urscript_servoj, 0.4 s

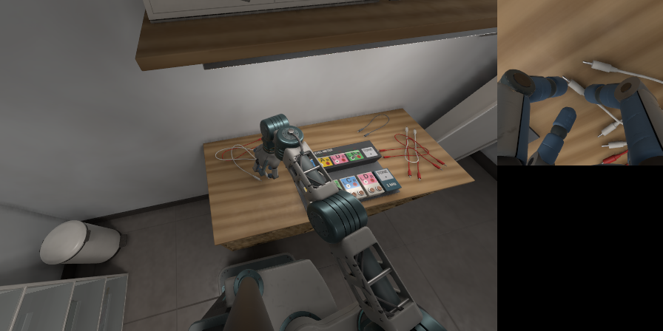R joints -8 -95 70 25 0 84 -1, 104 557 57, 0 0 -100, -24 97 0, 120, tips 0 -33 158, 20 0 157, 0 106 151, -20 0 158. Torso joints 523. Base. Head 78 60. Camera -46 227 699, 10 49 -87, 98 -21 0
servoj([-0.1377, -1.6539, 1.2299, 0.4342, -0.0049, 1.4745, -0.0128])
rq_move(64)
set_thumb([0.000, -0.033, 0.158])
set_index([0.020, 0.000, 0.157])
set_middle([0.000, 0.106, 0.151])
set_ring([-0.020, 0.000, 0.158])
set_torso([0.523])
set_base([0.000, 0.000, 0.0000])
set_head([1.3626, 1.0480])

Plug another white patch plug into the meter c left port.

servoj([-0.1322, -1.6561, 1.2416, 0.4360, -0.0184, 1.4626, -0.0042])
rq_move(63)
set_middle([0.000, 0.107, 0.151])
set_base([0.000, 0.000, 0.0001])
